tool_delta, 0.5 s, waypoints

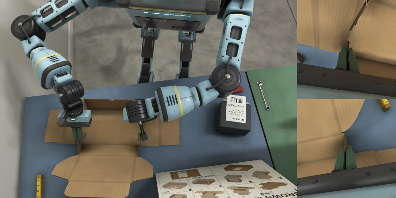R -297 1022 267, -1 78 -63, -100 0 1, 3. L -62 1049 362, -1 97 22, -100 -1 -1, 3. Base. Camera 1098, -2 92 39, 100 3 0

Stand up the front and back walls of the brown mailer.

R456496490502497499497 L508501527500510499497 B499500500
